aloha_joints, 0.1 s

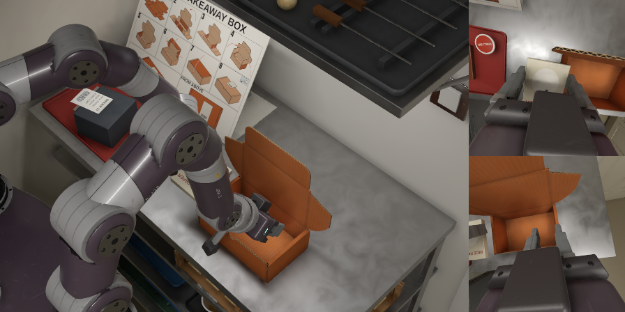R joints 2 13 37 118 -1 -26 0, 468 -199 160, 61 -1 -79, 0 -100 1, 33. L joints -22 30 38 79 -20 18 40, 516 32 110, 30 0 -95, -1 -100 0, 84. Torso joints 803. Base. Camera -168 -742 1311, 46 47 -75, 71 -70 0
[-0.381, 0.525, 0.660, 1.375, -0.350, 0.316, 0.690, 0.89, 0.031, 0.228, 0.652, 2.059, -0.025, -0.460, -0.002, 0.35, 0.803, 0.000, 0.000, 0.000]

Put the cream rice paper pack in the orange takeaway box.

[-0.384, 0.525, 0.659, 1.373, -0.353, 0.320, 0.695, 0.86, 0.035, 0.229, 0.652, 2.059, -0.034, -0.461, 0.002, 0.35, 0.803, 0.000, -0.005, 0.000]
